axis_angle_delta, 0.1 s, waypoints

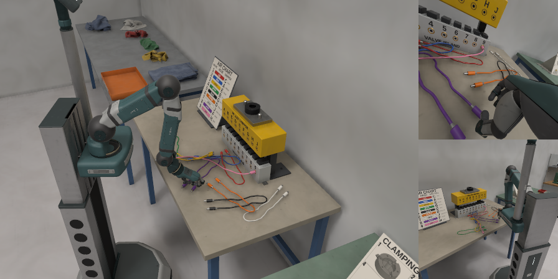R 433 62 857, 5 26 -96, 97 -25 -1, 15, tips 17 26 107, 17 68 108, 6 44 74. Base. Camera 516 -1315 2060, 0 83 -56, 100 0 -1

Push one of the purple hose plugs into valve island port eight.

position: 0.1 1.2 -2.5; rotation: 0.77 -0.29 -0.57 6.2; gripper: 1.5; thumb: 0.0 0.0 0.0; index: 0.0 0.0 0.0; middle: 0.0 0.0 0.0
base: 0.0 0.0 0.0
